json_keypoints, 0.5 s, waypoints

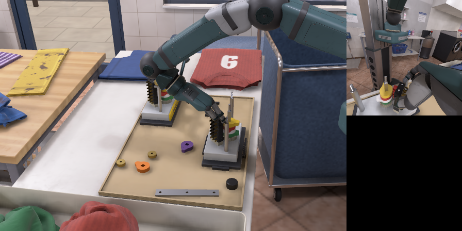R 336 -365 146, -57 -3 -82, -9 100 2, 31, tips 16 15 125, 15 78 125, 6 44 70. Base. Camera 932 547 805, -38 -77 -52, -88 48 -5
{"arm": {"points": [404.3, -360.7, 244.6, 338.6, -389.9, 145.2, 333.9, -339.4, 146.4], "thumb": [16.0, 15.3, 124.5], "index": [15.1, 78.2, 125.0], "middle": [6.3, 43.7, 69.9]}, "base": [0.0, 0.0, 0.000]}

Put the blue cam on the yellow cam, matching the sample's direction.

{"arm": {"points": [401.7, -364.4, 264.0, 336.6, -394.7, 164.4, 332.0, -343.2, 165.2], "thumb": [14.8, 15.0, 124.5], "index": [15.1, 78.7, 125.0], "middle": [6.3, 43.8, 73.6]}, "base": [-0.2, 0.0, 0.001]}
